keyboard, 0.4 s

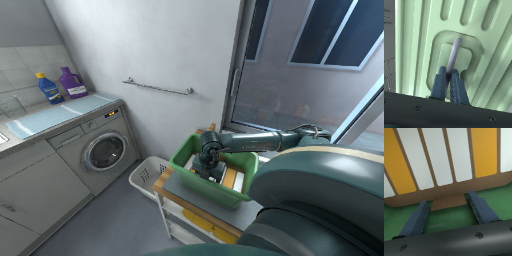R 61 477 295, 1 100 0, 90 -1 -45, 70. L -602 309 -103, -20 97 14, 79 24 -56, 9. Base. Camera 608, 0 58 81, 100 0 0

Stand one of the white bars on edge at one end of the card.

R> d4 r58 w9 e2 L> x9
